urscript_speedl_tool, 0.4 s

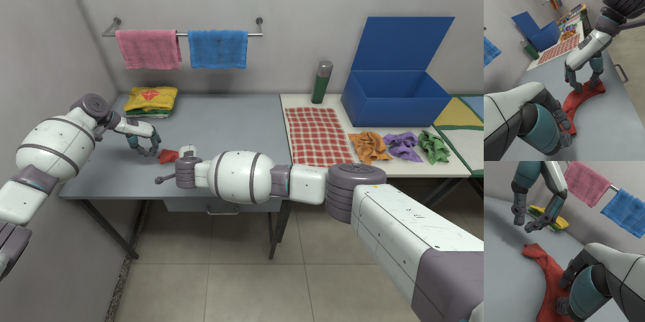R -203 727 603, -4 96 27, -15 -27 95, 19, tips 22 38 153, 30 78 155, 6 78 154. L -367 670 638, -1 100 0, -91 -1 -42, 4, tips 21 -46 153, 30 -70 154, 6 -70 154. Base. Head 0 49. Camera 1542, 0 75 66, 100 0 0

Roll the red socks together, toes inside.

speedl(in_tool([0.001, -0.011, 0.000, 0.00, 0.02, -0.10]), a=5) # right
rq_move(246) # right
set_thumb([0.000, 0.016, -0.001]) # right
set_index([0.000, -0.013, 0.000]) # right
set_middle([0.000, -0.014, 0.000]) # right
speedl(in_tool([0.000, 0.000, 0.000, 0.00, 0.00, 0.00]), a=5) # left
rq_move(246) # left
set_thumb([0.000, 0.000, 0.000]) # left
set_index([0.000, 0.000, 0.000]) # left
set_middle([0.000, 0.000, 0.000]) # left
set_base([0.000, 0.000, 0.000])
set_head([0.00, 0.00])
